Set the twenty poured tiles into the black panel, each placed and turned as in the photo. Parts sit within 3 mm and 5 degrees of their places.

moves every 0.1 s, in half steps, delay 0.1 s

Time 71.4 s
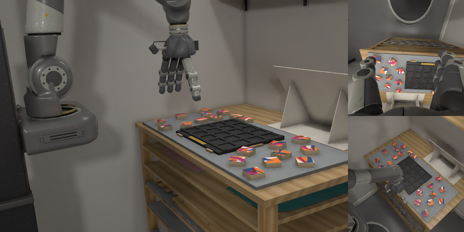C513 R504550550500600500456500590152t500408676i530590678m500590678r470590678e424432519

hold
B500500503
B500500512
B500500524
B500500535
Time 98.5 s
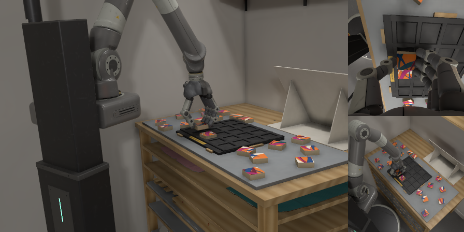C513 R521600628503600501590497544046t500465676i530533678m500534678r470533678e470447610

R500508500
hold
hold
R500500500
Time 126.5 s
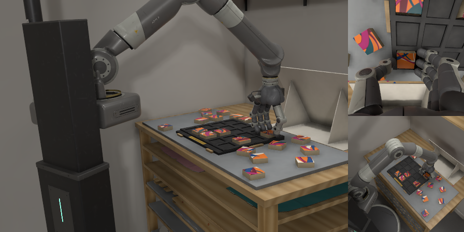C513 R587601605500600504457497590052t500461676i530536678m500537678r470536678e512470586

R491460482498518501500t500498500i500502500r500502500
R482468457498542501500
R472480435500566500500
R469490423501576502500
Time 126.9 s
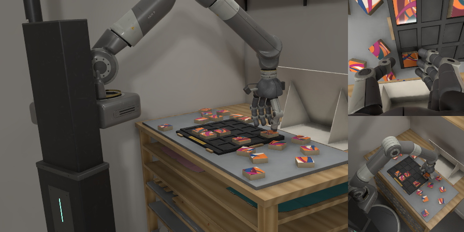C513 R583595596501600503487497599055t500460676i530538678m500539678r470538678e507463584

R469498421501578502500
R469502423500576500500
R467500424500576500500
R467498424501578502500e486486502
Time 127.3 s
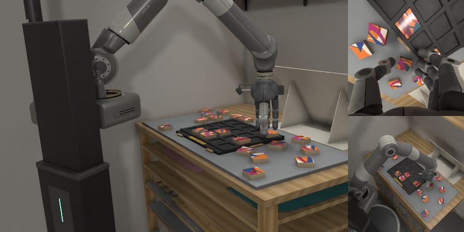C513 R577594580502600503539497592056t500460676i530538678m500539678r470538678e503459582

R469500423499576502500
R470500425499576502500
R467500424500576500500
R469504423500576500500
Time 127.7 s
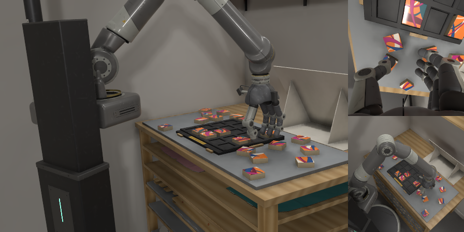C513 R569594561503600502589497546056t500460676i530538678m500539678r470538678e500456581

R471508429501572502500
R479516452499550502500
R489520474498526501500
R496518491
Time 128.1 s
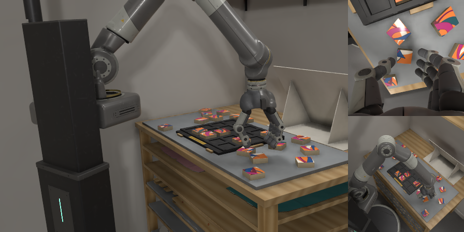C513 R565597550502600501600497509056t500460676i530538678m500539678r470538678e501456580

R499512496
R500504500500500500500
hold
hold
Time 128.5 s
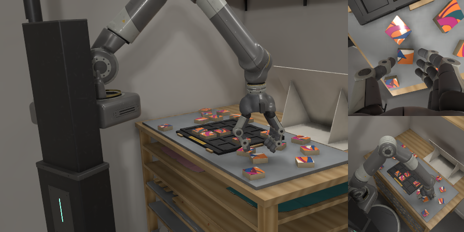C513 R564599549503600500600497507056t500460676i530538678m500539678r470538678e503458580

R500500500
R500502500
R500516500
R499528498
R499532498
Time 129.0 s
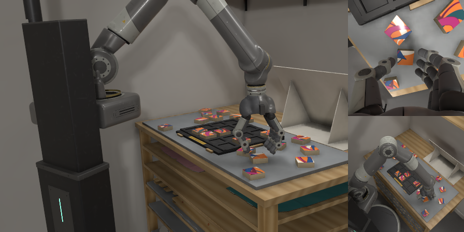C513 R564602549502600500600498507056t500460676i530538678m500539678r470538678e504460580

R500526500
R498518501
R498510501
R500504500
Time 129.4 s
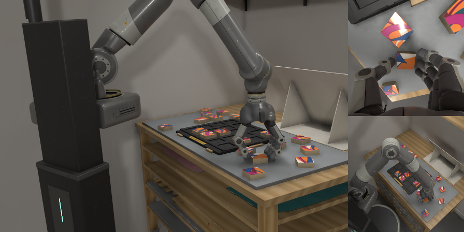C513 R564607549502600500600498507056t500460676i530538678m500539678r470538678e507462579

hold
hold
Rt500504500i500495500m500495500r500496500
Rt500505500m500494500r500495500
Rt500505500i500495500
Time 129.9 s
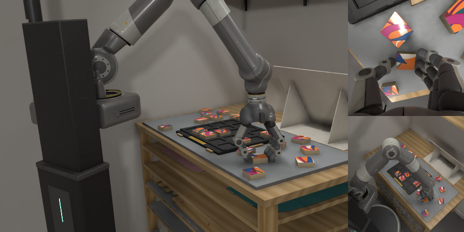C513 R564607549503600500600497507050t500462676i530535678m500536678r470536678e507462579

Rt500501500i500499500m500499500r500499500
Rt500503499i500498499m500498499r500499500
Rt500506499i500497499m500497499r500498500
hold
Rt500506499m500496500
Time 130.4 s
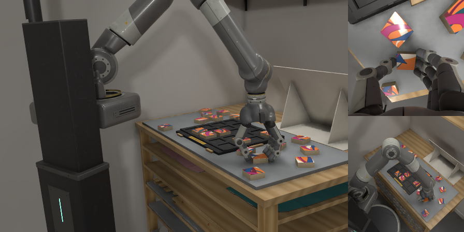C513 R564607549503600500600497507046t500464676i530533678m500534678r470533678e507462579

Ri500497500m500495500r500498500
Rm500495499
Rt500506499i500496500
R500498500
R500490500
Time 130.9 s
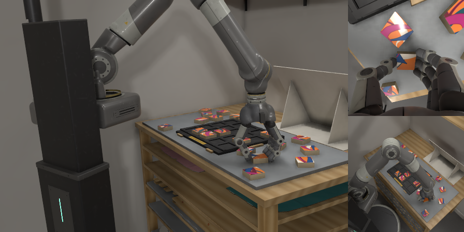C513 R564607549503600500600497507046t500465676i530533678m500534678r470533678e507462579

R499478502
R494468508500506500500
R488462516500516500500
R477460539500538500500
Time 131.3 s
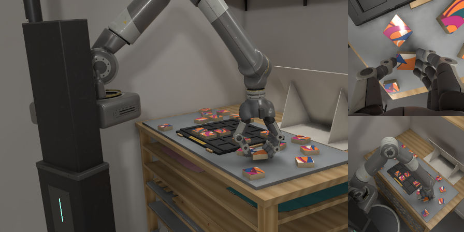C513 R564603550503600500600497505046t500465676i530532678m500534678r470533678e504459580

R462466560498560501500
R456476570498568501500
R456486570500568500500
R456494568500568500500e459496573
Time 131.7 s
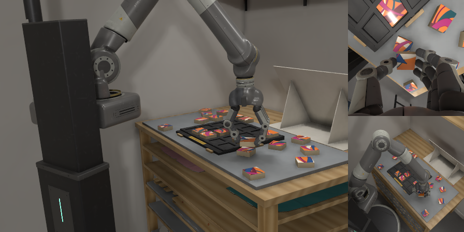C513 R555595563503600499591496459046t500465676i530532678m500534678r470533678e492452595

R456500570499570502500e460502577
R457508571499568502500e463508570
R459514565500564500500e466512565
R470520543500546500500e484516548
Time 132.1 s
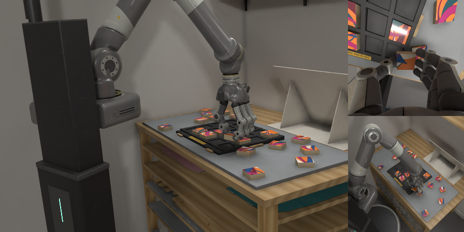C513 R546595579502600497558496419046t500465676i530532678m500534678r470533678e483454611

R485526523501524502500
R496528507501508502500
R498524501500502500500
R498518501
